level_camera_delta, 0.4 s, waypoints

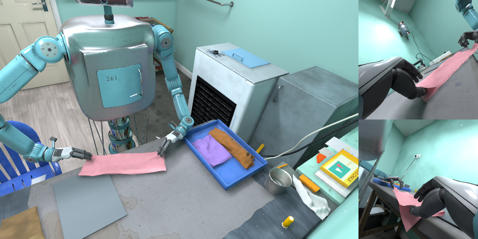R -363 786 626, 79 57 22, 61 -72 -35, 24, tips 15 27 124, 21 67 126, 4 67 125. L -18 784 674, -46 68 -56, 22 71 67, 24, tips 15 -27 124, 21 -66 125, 4 -66 125. Base. Camera 814, 6 64 77, 100 -9 0

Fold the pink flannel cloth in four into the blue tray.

R451483487507509504500t500500500i500500500m500500500 L538486535500500500501t500500500i500500500m500500500
